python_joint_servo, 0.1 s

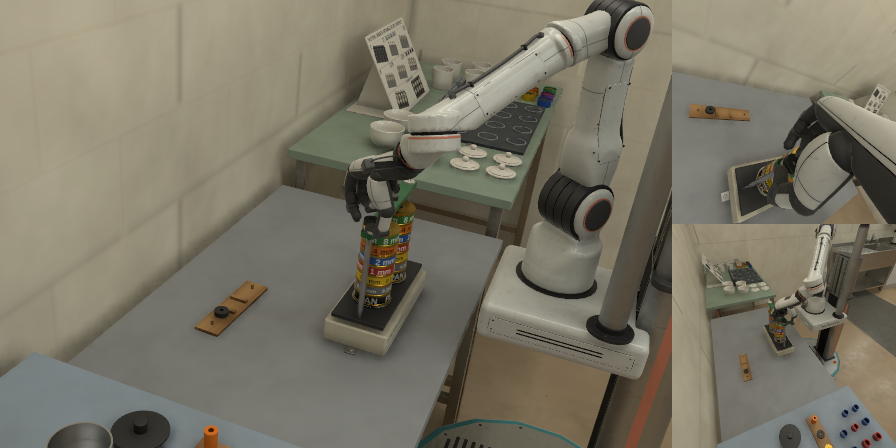R joints -51 -4 123 -67 82 87, 433 226 1020, 4 -4 -100, 76 -64 6, 17, tips 24 39 155, 24 93 157, 9 62 105, -14 57 93, -30 55 84. Torso joints 493. Base. Camera 61 1488 1688, 29 -84 -45, -93 -37 9
arm.servo_j([-0.889, -0.069, 2.147, -1.170, 1.429, 1.511])
arm.gripper.move(0.017)
arm.move_thumb(0.024, 0.039, 0.155)
arm.move_index(0.024, 0.093, 0.157)
arm.move_middle(0.009, 0.062, 0.105)
arm.move_ring(-0.014, 0.057, 0.093)
arm.move_little(-0.030, 0.055, 0.084)
torso.move(0.493)
base.move(0.000, 0.000, 0.000)

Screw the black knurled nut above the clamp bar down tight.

arm.servo_j([-0.895, -0.057, 2.136, -1.170, 1.431, 1.517])
arm.gripper.move(0.015)
arm.move_thumb(0.026, 0.042, 0.154)
arm.move_index(0.024, 0.092, 0.157)
